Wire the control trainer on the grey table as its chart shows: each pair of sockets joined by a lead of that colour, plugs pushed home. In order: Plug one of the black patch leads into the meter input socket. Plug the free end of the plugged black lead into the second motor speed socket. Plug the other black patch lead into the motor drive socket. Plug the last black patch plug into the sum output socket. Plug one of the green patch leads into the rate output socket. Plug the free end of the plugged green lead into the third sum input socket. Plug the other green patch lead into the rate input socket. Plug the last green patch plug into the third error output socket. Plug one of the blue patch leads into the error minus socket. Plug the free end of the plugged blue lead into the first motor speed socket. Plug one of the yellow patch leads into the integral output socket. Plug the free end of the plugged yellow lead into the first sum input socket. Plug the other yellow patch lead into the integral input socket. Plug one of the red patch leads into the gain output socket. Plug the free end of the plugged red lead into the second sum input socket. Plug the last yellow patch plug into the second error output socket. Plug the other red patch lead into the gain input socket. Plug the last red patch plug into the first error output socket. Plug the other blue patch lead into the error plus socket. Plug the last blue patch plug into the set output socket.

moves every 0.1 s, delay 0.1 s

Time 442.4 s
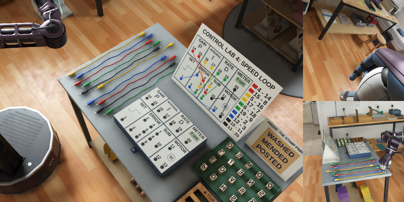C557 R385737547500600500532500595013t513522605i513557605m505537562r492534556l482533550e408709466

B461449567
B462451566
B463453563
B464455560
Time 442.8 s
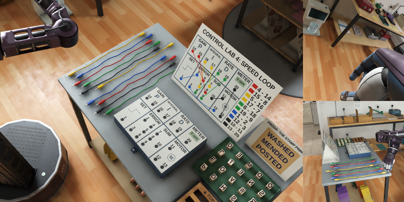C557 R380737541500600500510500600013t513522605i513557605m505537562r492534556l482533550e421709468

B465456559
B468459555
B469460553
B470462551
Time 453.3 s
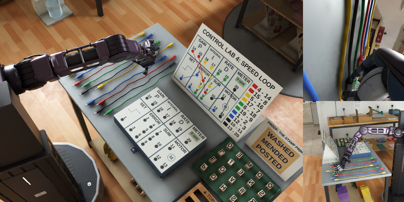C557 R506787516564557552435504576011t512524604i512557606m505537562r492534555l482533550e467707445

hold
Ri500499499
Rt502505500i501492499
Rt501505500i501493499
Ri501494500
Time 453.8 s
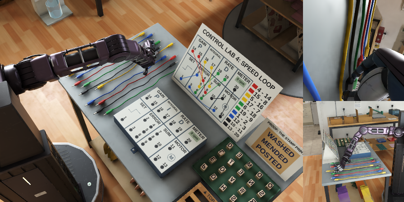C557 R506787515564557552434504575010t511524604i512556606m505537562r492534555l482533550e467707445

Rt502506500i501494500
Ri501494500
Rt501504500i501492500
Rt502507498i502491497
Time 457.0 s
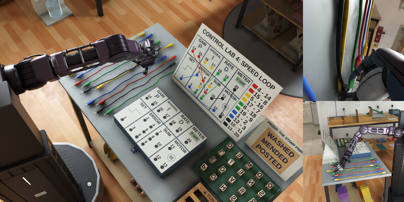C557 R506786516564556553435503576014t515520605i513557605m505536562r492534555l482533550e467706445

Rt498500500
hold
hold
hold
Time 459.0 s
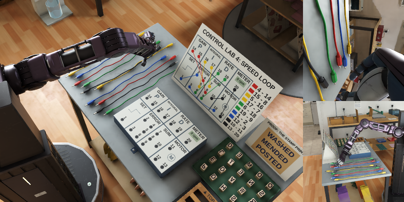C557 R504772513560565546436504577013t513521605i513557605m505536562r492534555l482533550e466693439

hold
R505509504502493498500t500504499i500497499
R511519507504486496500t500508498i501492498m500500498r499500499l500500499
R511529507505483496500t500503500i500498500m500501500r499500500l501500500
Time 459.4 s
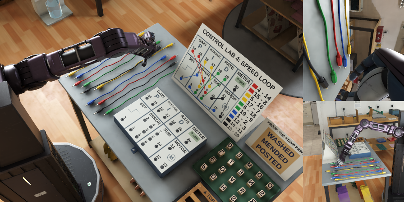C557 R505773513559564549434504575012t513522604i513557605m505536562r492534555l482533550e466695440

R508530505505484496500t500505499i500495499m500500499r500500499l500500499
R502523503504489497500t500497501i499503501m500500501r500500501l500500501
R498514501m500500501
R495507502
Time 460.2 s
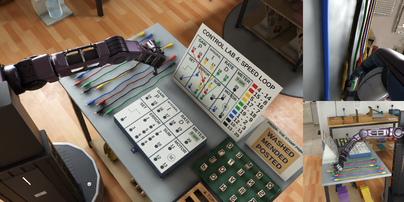C557 R507787517549557565419503558011t512523605i513555605m505537562r491534555l482533550e466713449

R498503500
hold
Rt502501500
Rt502501500i500499500
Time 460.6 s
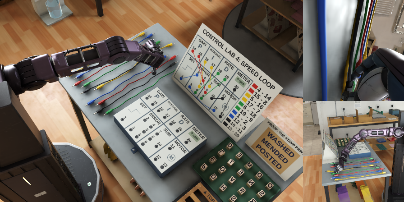C557 R506787518549557566419503559011t511523604i512556605m505537562r491534555l482533550e466713449

hold
Rt503502500
R499500500
R499498500
R498497501t502503499i501496499l500500499
R497497501t501508498i501492498m500500499r500500499
R496498502t502512497i502488497m500500497r500500497l501500498
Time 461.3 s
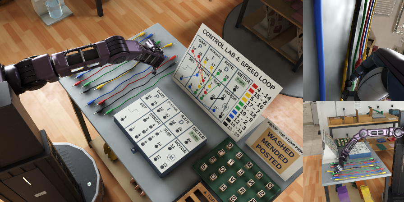C557 R506787518549557565419503559006t513526604i513552605m505537562r491534555l482533550e466712449

R495498502t500499500i500501500m500500501r500500501l501500500
R496500502t500503500i500498500m500499500r500501500
R497501501t501508498i501493498m500500497r500501498l500500498
R499502500t501509497i501491497m500500497
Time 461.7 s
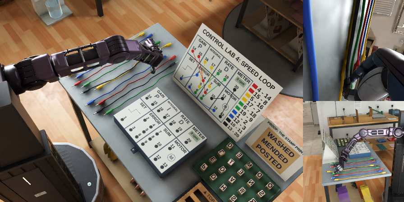C557 R505787519549557565419503559002t512528604i513550604m505536561r492534554l482533550e466712449

R500502499t501508498i501492498m500500497l501500498
R501503498t501506499i501495499m500500497r500500498l501501498
Rt501503499i500497499r500500498
R500504499499500499500t501501500i500497499m500500498r500500498l500500498
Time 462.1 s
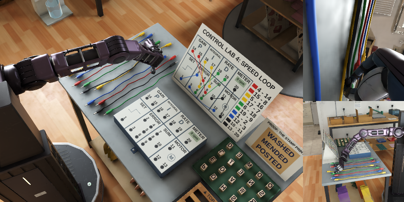C557 R505787518549557566419503558001t512530604i513550605m505537557r492534551l483533546e466712449

Rt501500500i500498499r500501499l500500499
Rm500500501
Rt502500500i500498500m500500502r500500501l500500501
Ri500499500m500500503r500499502l500500502
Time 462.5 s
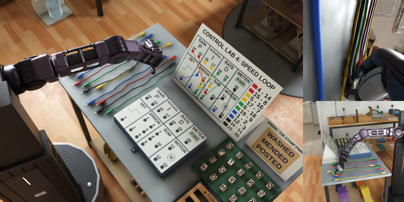C557 R505787518550557565419504558003t511528604i513551605m505537556r492535550l482534545e466713449

Rr500499503l500500502
R500502500m500500502l500500502
Rt501500501m500500502
Ri500499500r500500501
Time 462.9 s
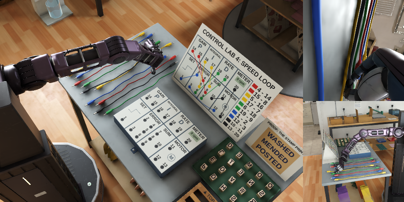C557 R505787518550557565419504558003t512528604i513551605m506536559r492534553l482533548e466713449

hold
Rt501500500l500500501
Rt501501500i500498500m500500501r500500501
hold
Rt501503499i500496499
Rt502508498i502491498m500500499r500500499
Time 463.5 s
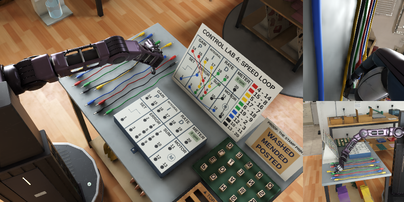C557 R505787518550557565419504558003t511528605i513551606m506536561r492534554l482533549e466713449

Rt502512496i502487496m500500497r500500498l501500498
Rt502513496i502485495
Rt502513496m500500497r500500498
Ri503486495m500500497r500500498l500500498
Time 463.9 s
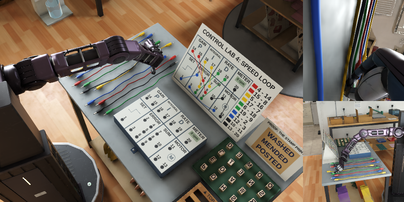C557 R505787518550557565419504558001t512530604i513550606m506536559r492534553l482533547e466713449

Rr500500498
Rm500500497r500500498l500500498
hold
Rr500500498l500501498
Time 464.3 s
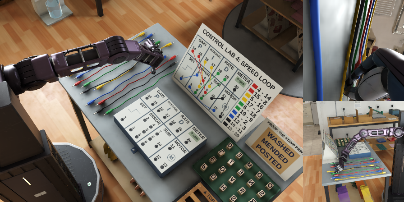C557 R505787518550557566419504558000t512530604i514550606m506537555r492534550l482533545e466713449

R499501499m500501498r500501498
R499496498
R499489495498499500500
R498481492497497499500t502510496i501488495r499501499l500501499
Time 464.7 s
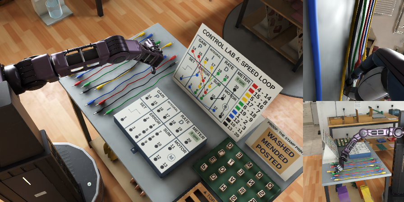C557 R505786518550557565419504558001t512530604i515550606m506538553r492535548l482534544e466712449

R498474488495496499500t502506498i500492497
R498470482493494499500t502505498i500494498m500500501r500501500l501500500
R498467476490492498500t502507498i500494498m500500502l500499501
R499464469488490498500t501509498i500492498
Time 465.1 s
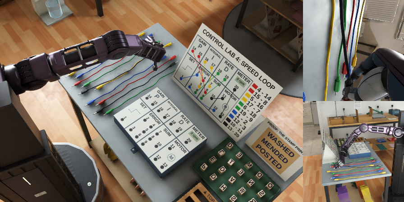C557 R505776512546562564415510552002t513529604i514549605m506538553r492535548l482535543e467701444

R499464463485489497500t501510497i501491497m499500500
R499466458483487496500t501511496i502489496m500500499l500501499
R500470455481486495500t501512496i502488496
R502475452480486494500t501514495i502487495r499501499
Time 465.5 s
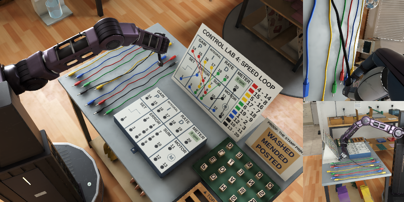C557 R504762496540573556409523534001t513530604i514549605m505538553r492536548l481535543e463684441

R503482452480486492500
R505486453480486491500
R507490456480487491500
R508493458481488491500
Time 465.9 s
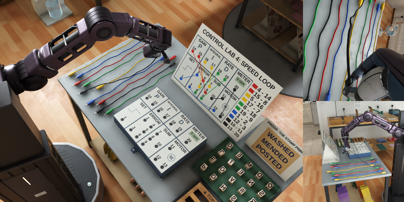C557 R506755476539582542408540507001t513530604i514549605m506538553r491537547l481535543e457674442

R509497461482487490500
R511498463483487490500
R512500465483487491500
R512501467483488492500
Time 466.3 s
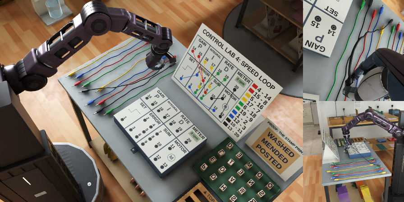C557 R510754460543585529415550480001t513530604i514549605m506538553r491537547l481535543e454670445

R513501467483488493500e499508513
R514501467483487494500
R515501465483487495500
R515500463483487496500
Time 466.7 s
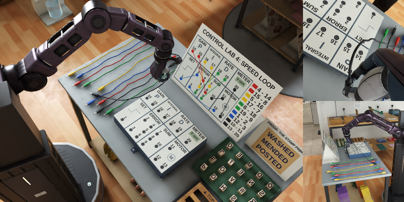C557 R516755446547587516426549453001t513530604i514549605m506538553r491537547l481535543e454672449

R515498459482487496500
R516496456481488496500
R516496453481489497500
R516496450481489498500
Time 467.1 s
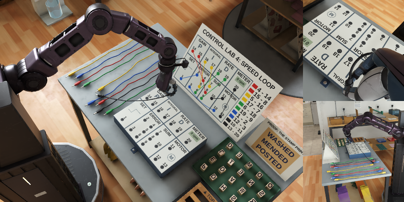C557 R523754425549587501440534427001t513530604i514549605m506538553r491537547l481535543e456677450

R514497448481490499500
R513498447482491499500
R512500450484493499500
R510503454486495500500
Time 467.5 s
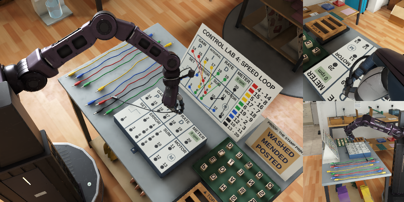C557 R529753405550586488450517415001t513530604i514549605m506538553r491537547l481535543e459682449

R508507461489496500500
R506509467491498500500
R504511474494499500500
R502511482496500501500
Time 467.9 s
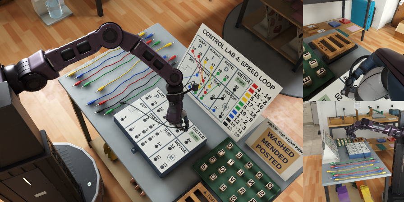C557 R532756389550584477454503411001t513530604i514549605m506538553r491537547l481535543e463691446

R500510488t501511497i502488496
R500508494498500500500t500507498i501492497
R499506498t500506498i500493498r500499501l501499501
R499503499m500500501
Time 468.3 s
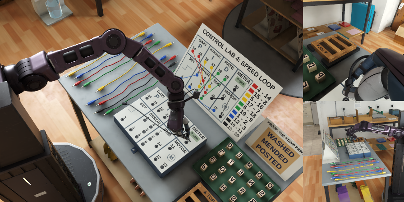C557 R533760385549584475454500411002t513530604i514550606m506538553r491537547l481535543e466697444

R498502500m500500502r500499501l501499501
R498501500r500500501l500500501
hold
hold
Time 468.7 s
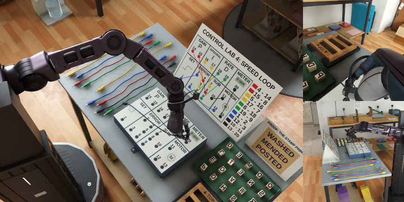C557 R533761384549584475454500411002t513529604i513550606m506537555r491536549l482534544e466698444

hold
hold
hold
R499498502
hold
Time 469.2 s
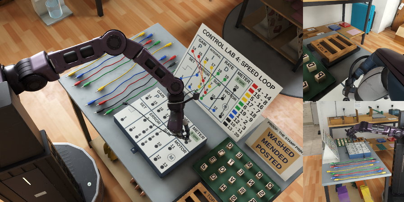C557 R533761384549584475454500411002t513529604i513550606m506537555r491536549l482534544e466698444

hold
hold
R498499500
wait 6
R498501501
R498502501499500501500
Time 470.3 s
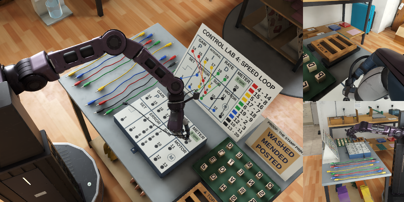C557 R533761384549584475454500411002t513529604i513550606m506537555r491536549l482534544e466698444

R499504501498500501500
R499504500497500500500e502514504
R498505500497501500500e500514505
R498505500e500512503
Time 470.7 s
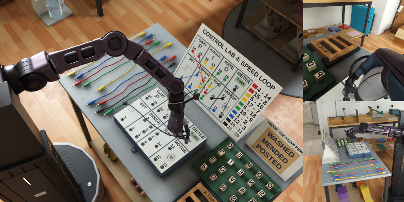C557 R533763384548583472454497411002t513529604i513550606m506537555r491536549l482534544e466701445

R498505501498500501500
R499505501
R499505500
R498505500
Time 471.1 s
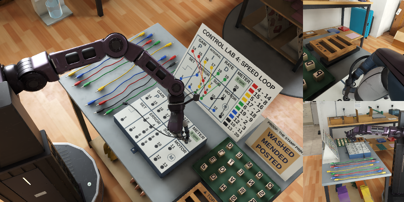C557 R533766384547583470453494412002t513529604i513550606m506537555r491536549l482534544e466705446

R498504501
R498503501e500508502
hold
R499501500t500507498
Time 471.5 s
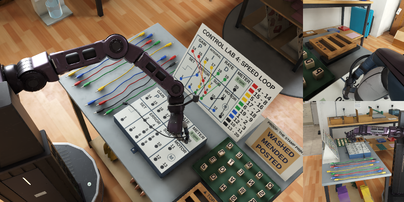C557 R533767384547583470453494412002t513530604i513550606m506537555r491536549l482534544e466706446

Rt500506499
Rt500507498i501491497
Rt500509497i502490496m500500499
R498501501500500501500t501516494i503483493
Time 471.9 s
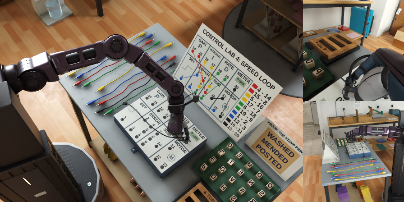C557 R533767384547583470454494412001t513530604i513550606m506537555r491536549l482534544e466707446

R499501501501500502500t503527487i506473486
R500502501502500504500t505538477i509463475r500500499
R500502501502500505500t505537476i509463474l500500499
R500504503502500505500m500500499
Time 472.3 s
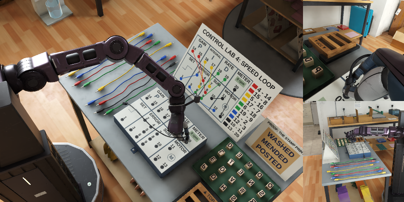C557 R533768384544585471454494412000t514532604i513549605m506538554r491536549l482535544e467708446

R500507504r500501499
R501510505t504535478
R501510505
R500512505
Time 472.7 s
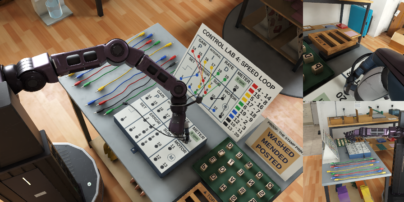C557 R533770385541587472454493412000t515535603i513552606m506538553r491536548l481534543e467711445

R500512504
R500511503
R500508502
hold
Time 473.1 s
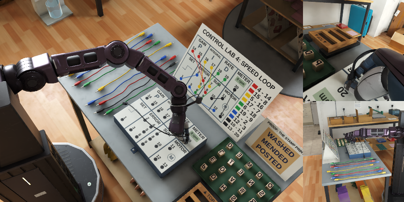C557 R534772386541587472454493412000t516538602i512556606m506537553r491536548l481534543e467714444

hold
R498505500t501526483i509458475
R497502498t499512494i505471488m500499502r500498502l501500501
R497500496t497493501i501492497m499499506r501497504l501499503
R496498496t496485502i500502499m499499508r500499504l501498506
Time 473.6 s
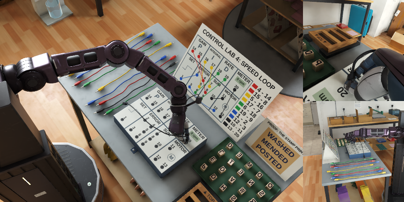C557 R533772386541587472454493412000t516537602i513554606m506537554r491536548l481534544e467713445

R497498497t496485502i499505500r500500503
Rt497489501m500501504r500500502
Rt499496500i499504500r500500502
Rt500501500l500500501
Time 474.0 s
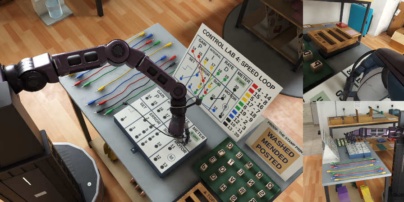C557 R533771385541587473454494412013t512521604i513557605m505536562r492534553l482532549e467712445

Ri500501500r500500502
R498498501
R496491502501500499500
R492482505502499499500i500499500e497481508
